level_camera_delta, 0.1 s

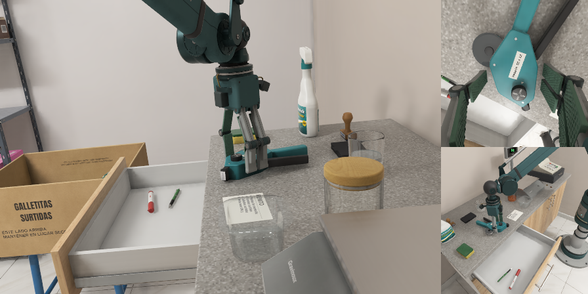R 21 341 973, 0 100 0, 52 0 -85, 112. Camera 1287, -3 30 95, 100 10 0

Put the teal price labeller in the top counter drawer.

R500508500500500500500
